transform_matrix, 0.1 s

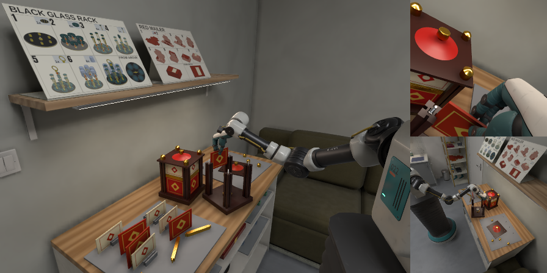R 556 -585 256, 5 -4 -100, 81 -58 6, 0, tips 14 40 124, 24 54 126, 5 54 125, -10 43 56, -22 42 50. Base. Camera 349 495 724, 24 -91 -33, -97 -25 0
matrix: 0.580 0.813 0.048 0.556 0.815 -0.579 -0.037 -0.585 -0.003 0.061 -0.998 0.256; gripper: 0.000; thumb: 0.014 0.040 0.124; index: 0.024 0.054 0.126; middle: 0.005 0.054 0.125; ring: -0.010 0.043 0.056; little: -0.022 0.042 0.050
base: 0.000 0.000 0.000

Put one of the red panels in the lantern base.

matrix: 0.580 0.813 0.049 0.556 0.815 -0.579 -0.038 -0.585 -0.003 0.062 -0.998 0.213; thumb: 0.016 0.056 0.118; index: 0.022 0.046 0.122; middle: 0.005 0.046 0.121; ring: -0.010 0.043 0.055; little: -0.021 0.041 0.051
